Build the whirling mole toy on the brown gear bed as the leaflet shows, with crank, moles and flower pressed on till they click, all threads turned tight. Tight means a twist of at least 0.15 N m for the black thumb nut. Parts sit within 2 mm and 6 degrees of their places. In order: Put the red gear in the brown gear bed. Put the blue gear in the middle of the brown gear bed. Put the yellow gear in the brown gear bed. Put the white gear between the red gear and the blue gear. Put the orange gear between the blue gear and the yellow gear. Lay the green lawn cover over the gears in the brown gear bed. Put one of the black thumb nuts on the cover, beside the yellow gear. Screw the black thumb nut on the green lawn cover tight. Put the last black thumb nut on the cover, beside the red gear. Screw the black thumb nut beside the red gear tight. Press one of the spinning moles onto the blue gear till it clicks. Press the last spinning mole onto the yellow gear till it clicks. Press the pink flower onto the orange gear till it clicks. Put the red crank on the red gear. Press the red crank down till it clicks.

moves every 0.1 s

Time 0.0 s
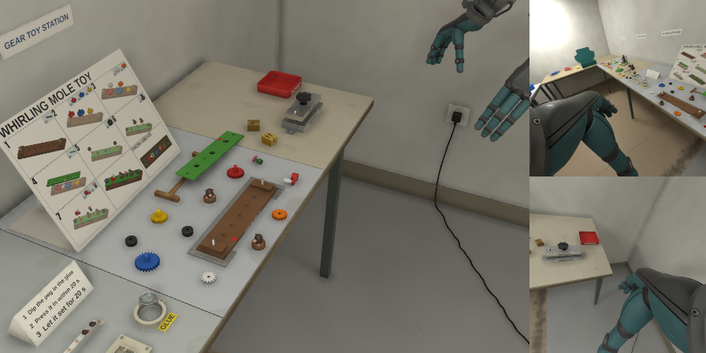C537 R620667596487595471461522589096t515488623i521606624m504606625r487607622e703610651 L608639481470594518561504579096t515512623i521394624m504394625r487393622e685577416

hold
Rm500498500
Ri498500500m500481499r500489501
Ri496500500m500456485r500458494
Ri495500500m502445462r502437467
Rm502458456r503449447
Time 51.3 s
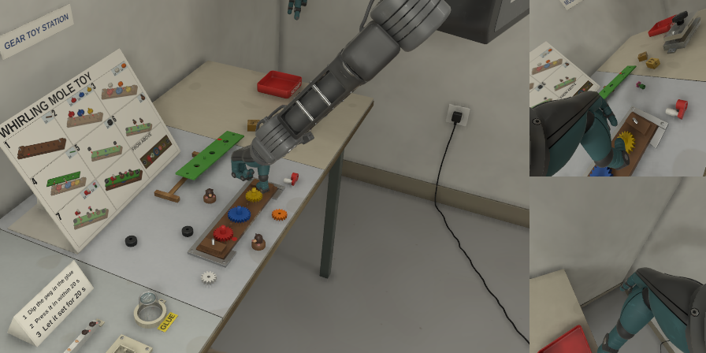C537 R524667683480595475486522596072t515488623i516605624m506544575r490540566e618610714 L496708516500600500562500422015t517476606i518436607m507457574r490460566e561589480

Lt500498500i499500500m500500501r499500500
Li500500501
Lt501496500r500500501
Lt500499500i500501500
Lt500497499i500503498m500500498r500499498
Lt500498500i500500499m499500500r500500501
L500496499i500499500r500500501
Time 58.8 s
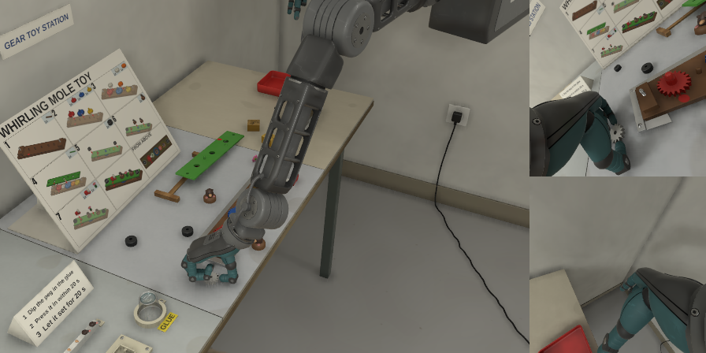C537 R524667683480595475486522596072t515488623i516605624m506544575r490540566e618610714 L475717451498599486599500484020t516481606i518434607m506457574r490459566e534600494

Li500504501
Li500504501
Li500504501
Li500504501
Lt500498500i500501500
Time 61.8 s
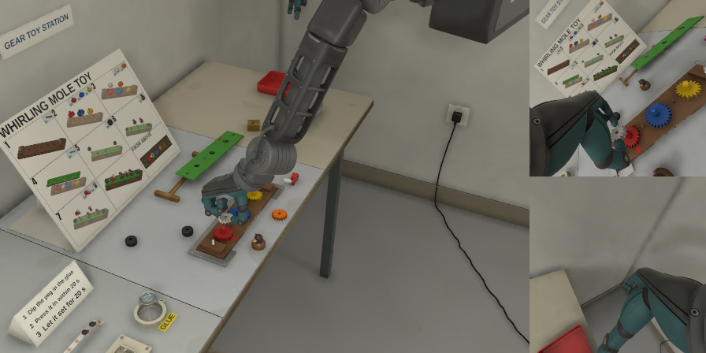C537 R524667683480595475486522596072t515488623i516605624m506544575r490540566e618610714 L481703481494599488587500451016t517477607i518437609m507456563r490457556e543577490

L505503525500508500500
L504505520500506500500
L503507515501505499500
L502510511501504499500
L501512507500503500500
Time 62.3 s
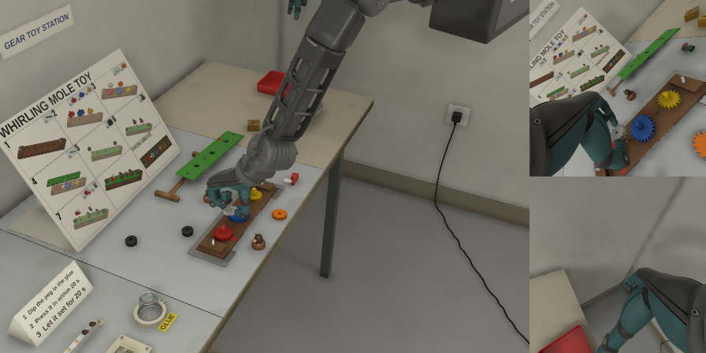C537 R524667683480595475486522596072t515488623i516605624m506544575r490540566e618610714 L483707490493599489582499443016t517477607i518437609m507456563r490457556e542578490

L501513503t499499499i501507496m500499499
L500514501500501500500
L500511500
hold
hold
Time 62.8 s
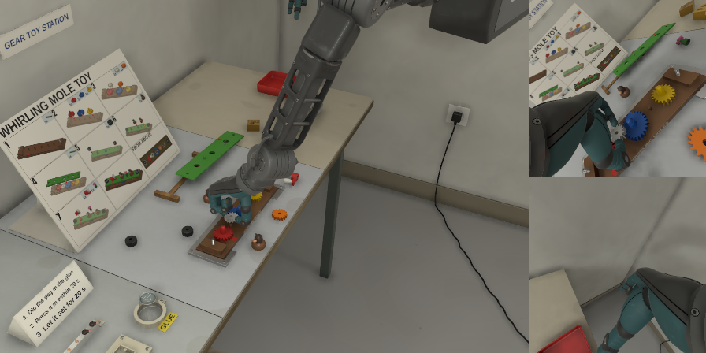C537 R524667683480595475486522596072t515488623i516605624m506544575r490540566e618610714 L483712491493599489581499442016t517477606i518437608m507455562r490457556e541583490

L500500500
hold
L500500499502499501500
L500500497504498503500
L500500495506496504500
L501499495507496504500
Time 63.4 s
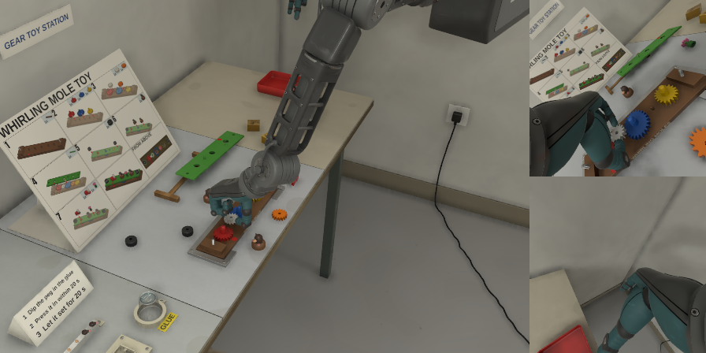C537 R524667683480595475486522596072t515488623i516605624m506544575r490540566e618610714 L483712489489599495583506445016t517477606i518437608m507455562r490457556e541584490

L500500496506497503500
L500503498
L500505500
L500504500
L500504499
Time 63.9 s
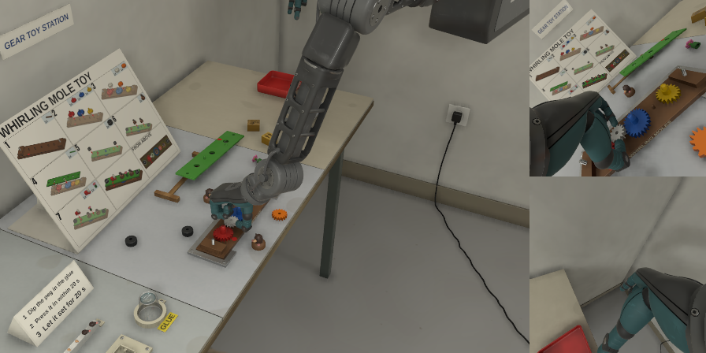C537 R524667683480595475486522596072t515488623i516605624m506544575r490540566e618610714 L483713489487599499584510447016t517477606i518437608m507455562r490457556e540587490

L500504499
L500505500
L501505501
L500504500
L500502500
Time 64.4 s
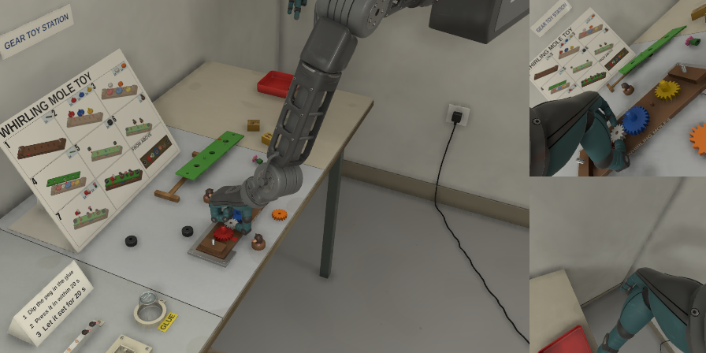C537 R524667683480595475486522596072t515488623i516605624m506544575r490540566e618610714 L483715489487599499584510447016t517478606i518437608m507455562r490457556e539588491

hold
L500500500
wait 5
L501500500t499499500i500504498
Lt500499500i500501500
Lt500502500i500498500
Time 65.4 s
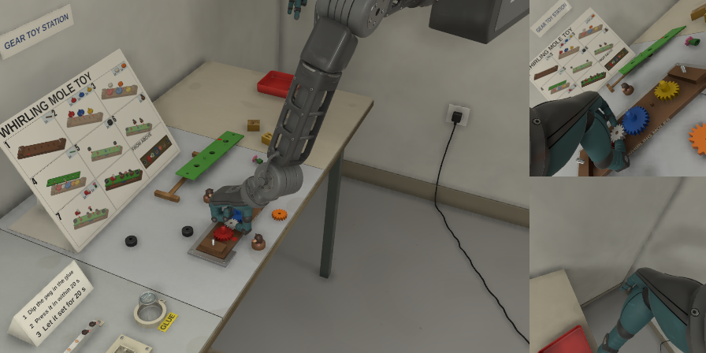C537 R524667683480595475486522596072t515488623i516605624m506544575r490540566e618610714 L483715489487599498584510447017t517478607i518437608m507455562r490457556e539588491

Lt499504500i500496500
Lt497508501i499488499m500501502r500501502
Lt498507501m500501507r500501505
Lt499506501i499493499m500501509r500501505
Lt501504501m500501507r500501506
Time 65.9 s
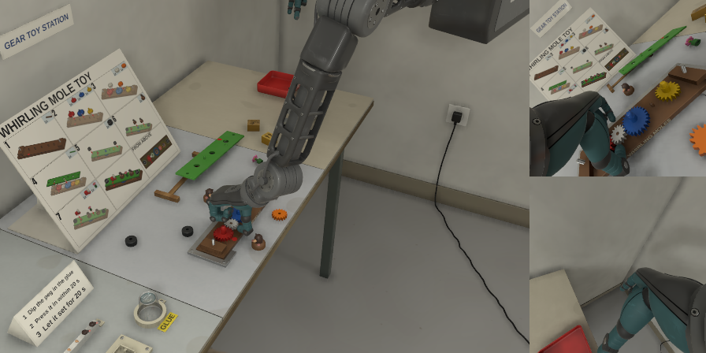C537 R524667683480595475486522596072t515488623i516605624m506544575r490540566e618610714 L483714489487599498584510447029t514485607i517425607m507456568r490458560e539588491

Lt501503501m500500505r500501505
Li500500501r500501504
L502498500t501502500m500500502
L503491501
L503485502500499500500t500503503i499497500r500500501
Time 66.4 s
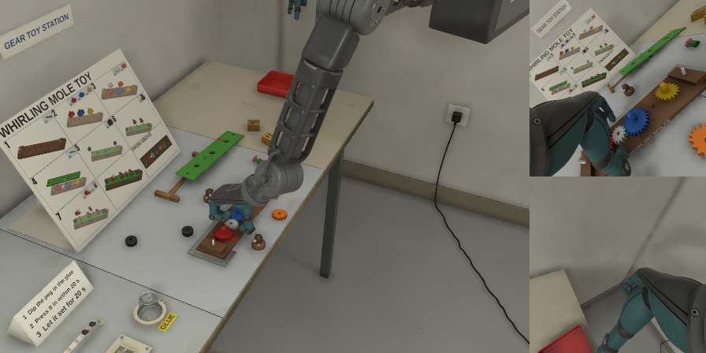C537 R524667683480595475486522596072t515488623i516605624m506544575r490540566e618610714 L483713489487599498584510447031t516487608i517425608m507457574r490460565e540586490

L503484502500498500500t500498499
L504486502499497500500t500497499
L507489503499496499500
L509490505499496499500t500498499
L511492506499496499500
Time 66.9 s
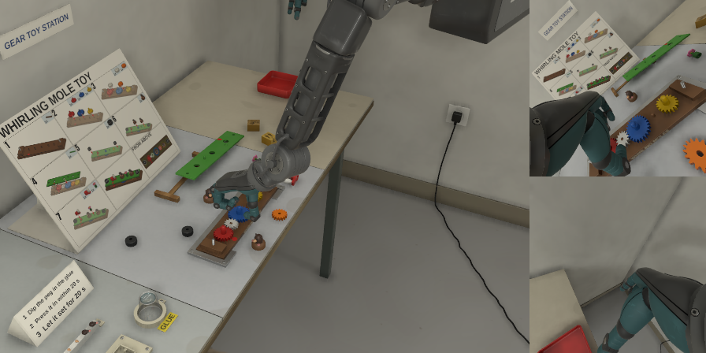C537 R524667683480595475486522596072t515488623i516605624m506544575r490540566e618610714 L486706490488599496587508452030t516485607i516422608m507457574r490460566e545579489

L512494507499495499500
L514496507499495499500
L519498509499494498500
L525499512498492498500
L527500514498491498500
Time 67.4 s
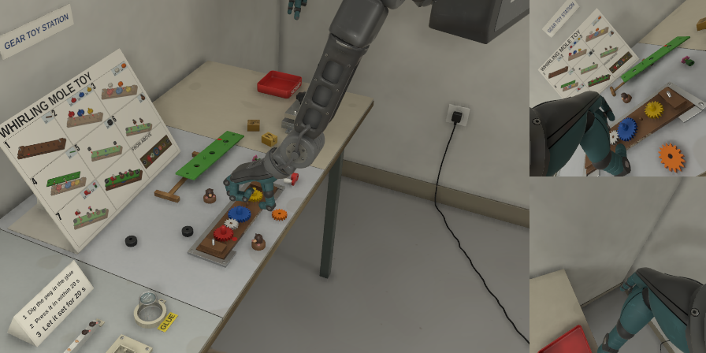C537 R524667683480595475486523596072t515488623i516605624m506544575r490540566e618610714 L496704495491599492592505462030t516484607i516422608m507457574r490460566e551573487

L527501514498491497500
L524501512498491497500
L520502510498492498500
L517504509498494499500
L514506507499495499500
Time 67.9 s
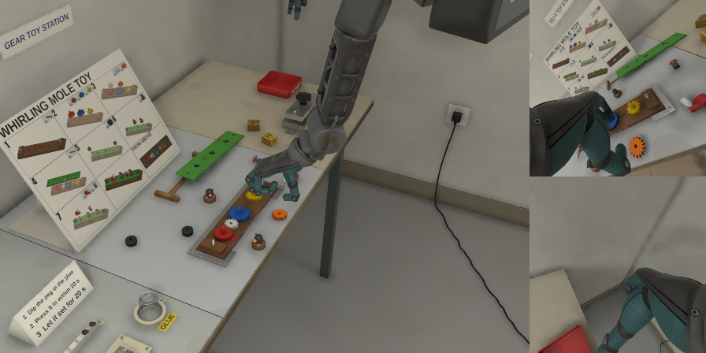C537 R524667683480595475486522596072t515488623i516605624m506544575r490540566e618610714 L508705500496599487597501475030t516484607i516422608m507457574r490460566e549570490

L511508505499496499500
L506510503499497499500
L503511502499498499500
L501511501
L500510500
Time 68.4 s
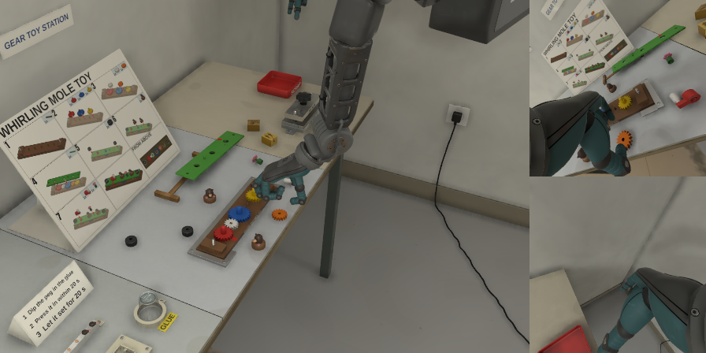C537 R524667683480595475486522596072t515488623i516605624m506544575r490540566e618610714 L511710502498599486598499480030t516484607i516422608m507457574r490460566e545574490

L500506500
hold
hold
hold
L500503498500499500500
L500507496
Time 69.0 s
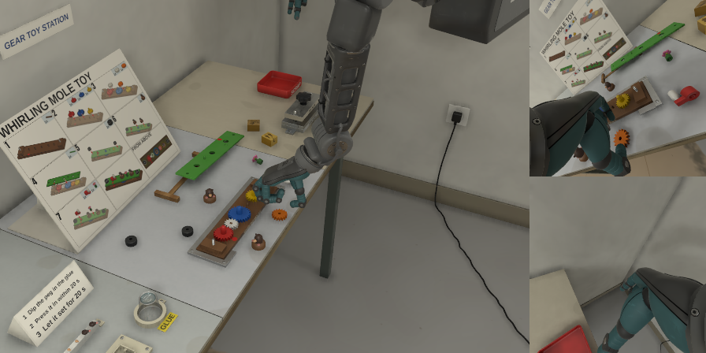C537 R524667683480595475486522596072t515488623i516605624m506544575r490540566e618610714 L511712502498599486598499481030t516484607i516422608m507457574r490460566e544576490

L500510495499499501500
L500510496
L500510498
L500509499
L500506500
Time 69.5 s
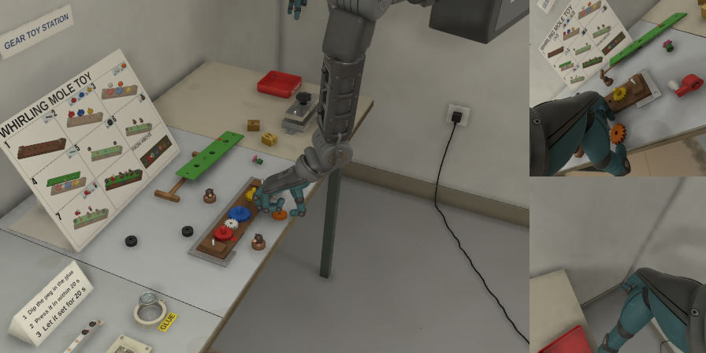C537 R524667683480595475486522596072t515488623i516605624m506544575r490540566e618610714 L511717500497599485598500482029t516484607i516422608m507457574r490460566e541581490

hold
Lt501495499i501505500
hold
hold
Lt500497500i500504501
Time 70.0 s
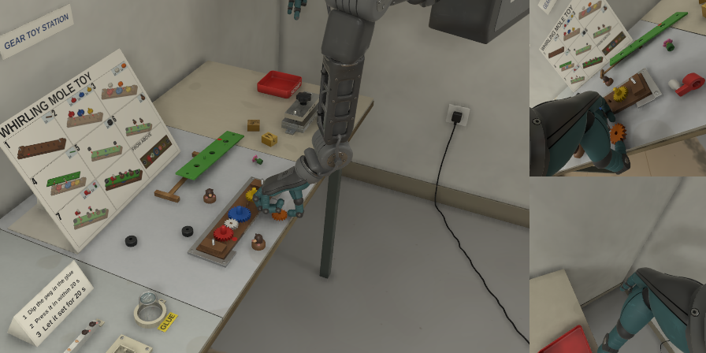C537 R524667683480595475486522596072t515488623i516605624m506544575r490540566e618610714 L511717500496599485598501482023t517480606i516426607m507457574r490460566e541581490

Li500504500
Lt500498500i500505500
Li501505500
Lt501497500
Lt501497500i501505500
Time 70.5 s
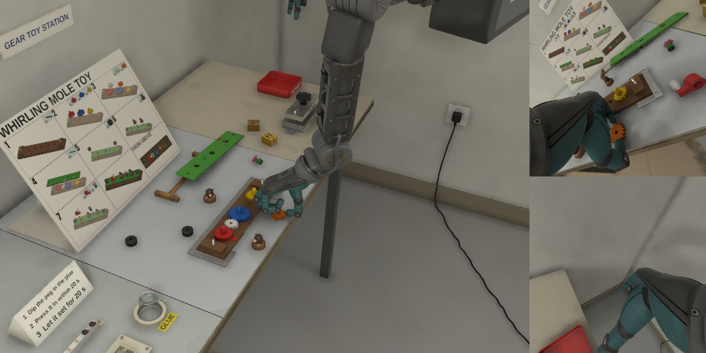C537 R524667683480595475486522596072t515488623i516605624m506544575r490540566e618610714 L511717500497599485598501482018t517477606i517431607m507457574r490460566e541581490

Lt500498500i500500501
Lt500500499i500502500r500500499
Lt500498499i500504499m500500497r500500497
hold
Lt501497500i501504499m500500497r500500497
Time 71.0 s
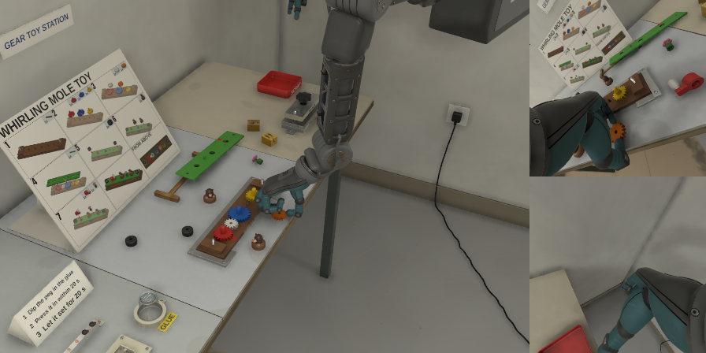C537 R524667683480595475486522596072t515488623i516605624m506544575r490540566e618610714 L511717500497599485598500482017t517476606i517431607m507457571r490460564e541581490

Lt500497500m500500497r500500497
Lm500500497
Lt500497499m500500497r500500497
L500498501
L500492501m500499498r500499498
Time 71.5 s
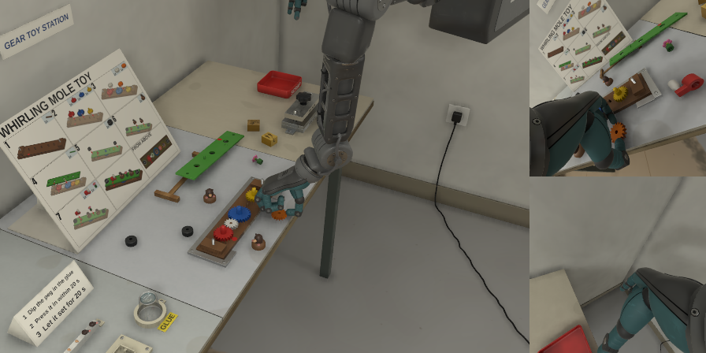C537 R524667683480595475486522596072t515488623i516605624m506544575r490540566e618610714 L511716500497599485598500482017t517476606i517431608m507457567r490460559e541581490

L500488500500501500500m500499498e509489497
L498487500t500499499i500503499r500499499
L496489501500502500500m500500501r500499500
L494491503500503500500r500500501
L490493504500504500500
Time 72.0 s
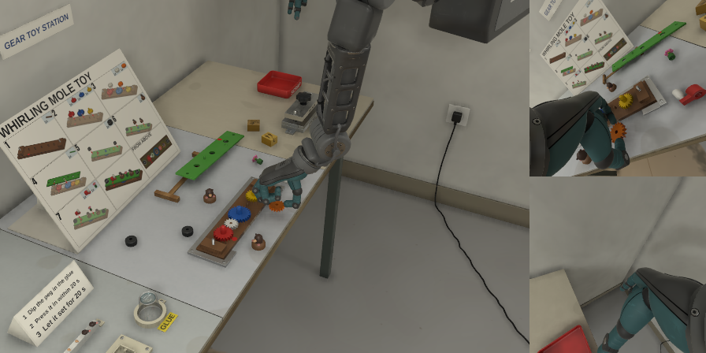C537 R524667683480595475486522596072t515488623i516605624m506544575r490540566e618610714 L509711501497599485598500478017t517476606i517431608m507456567r490458559e545576490

L487495505501504500500
L484497507501505500500
L481498509500506500500
L479499510500506500500
L476500510500507500500
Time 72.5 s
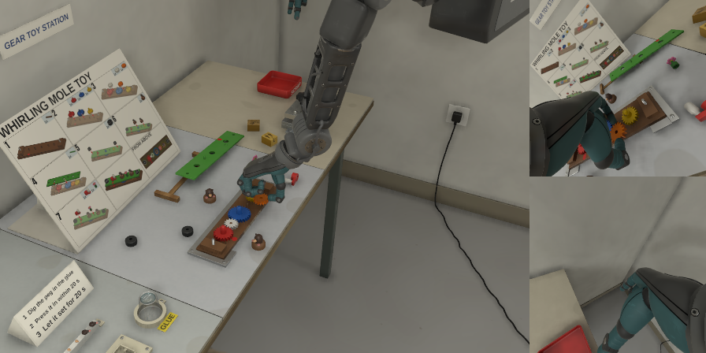C537 R524667683480595475486522596072t515488623i516605624m506544575r490540566e618610714 L499710505496599486595500469017t517476606i517431608m507456567r490459560e544575490

L478501509501506500500
L482502507500505500500
L489504505500503500500
L494507503
L498506501
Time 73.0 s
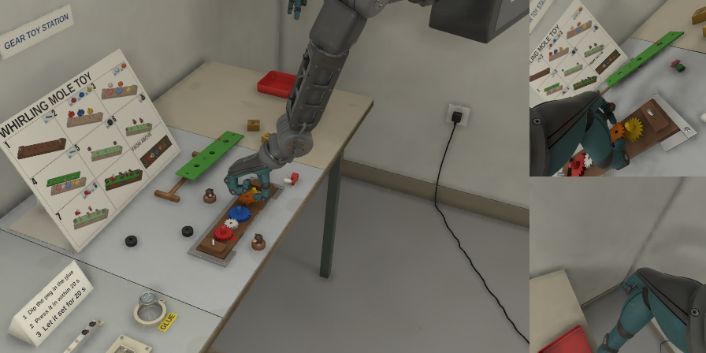C537 R524667683480595475486522596072t515488623i516605624m506544575r490540566e618610714 L492712508495599486593499462017t517476606i517431608m507456567r490459560e542579491

L500503500
hold
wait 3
L500499499
L500499498500502500500
L501499496500503500500
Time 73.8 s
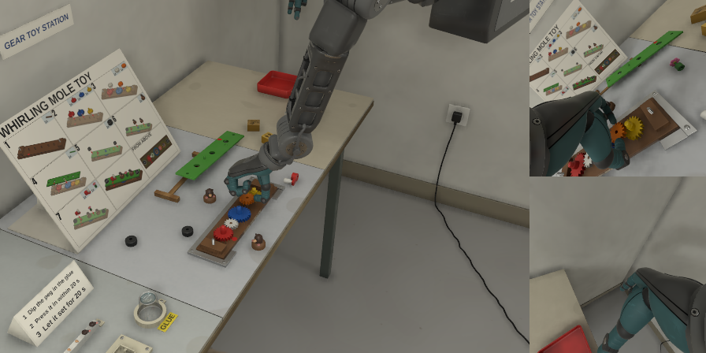C537 R524667683480595475486522596072t515488623i516605624m506544575r490540566e618610714 L493712508495599487592499461017t517476606i517431608m507456567r490459560e542579490

L501499495500503501500
L500500496500503501500
L500502497t499499500m500500501r500500501
L500504499
L500505500
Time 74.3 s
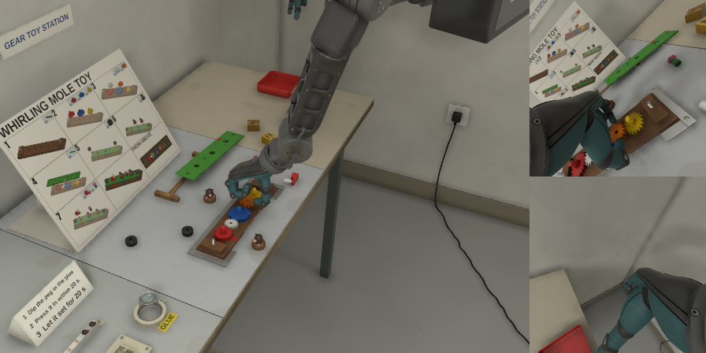C537 R524667683480595475486522596072t515488623i516605624m506544575r490540566e618610714 L493713506494599487591500458017t517476607i517431608m507456568r490459560e542580490

L500505500
L500505500
L500504500
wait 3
Lt500499500i500501500
L500500500t500501500i500499500
